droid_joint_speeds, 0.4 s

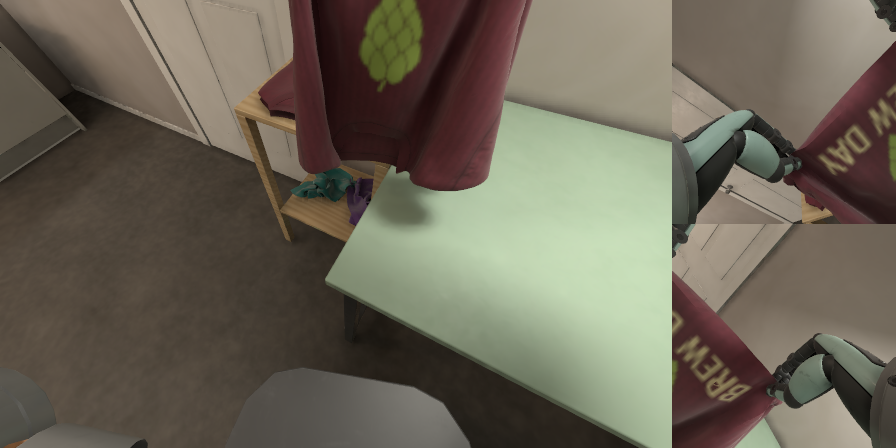R joints 127 61 -66 98 102 -101 94, 570 -96 451, 38 3 -93, 92 7 38, 0, tips 12 22 104, 17 34 102, 3 36 104. L joints 120 59 -56 98 101 -107 93, 570 103 450, 37 -4 -93, -92 9 -37, 0, tips 14 -25 103, 18 -36 103, 4 -34 103. Torso joints 175. Base. Camera 183 14 476, 52 11 -85, 15 -99 -3

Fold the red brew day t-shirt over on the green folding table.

[0.00, 0.00, 0.00, 0.00, 0.00, 0.00, 0.00, 1.00, 0.000, 0.000, 0.000, 0.000, 0.000, 0.000, 0.000, 0.000, 0.000, 0.00, 0.00, 0.00, 0.00, 0.00, 0.00, 0.00, 1.00, 0.000, 0.000, 0.000, 0.000, 0.000, 0.000, 0.000, 0.000, 0.000, 0.000, 0.125, 0.189, -0.150]
